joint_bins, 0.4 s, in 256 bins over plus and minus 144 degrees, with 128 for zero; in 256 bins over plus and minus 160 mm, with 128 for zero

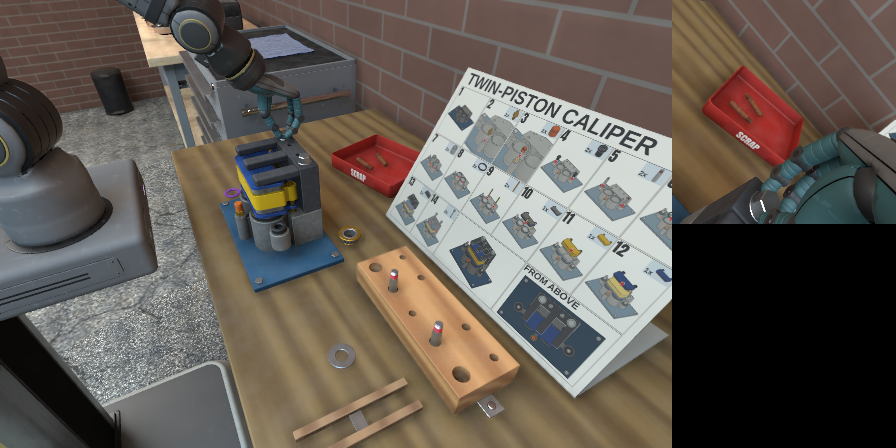R joints 21 -6 15 133 24 18 -30, 435 -11 176, -1 0 -100, 100 6 -1, 4, tips 13 31 103, 22 52 106, 5 44 104. Torso joints 591. Base. Camera 252 -620 457, 33 72 -62, 90 -44 -3

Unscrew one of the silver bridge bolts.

129 138 121 116 138 153 85 0 128 128 128 128 128 128 128 128 128 128 128 128 128
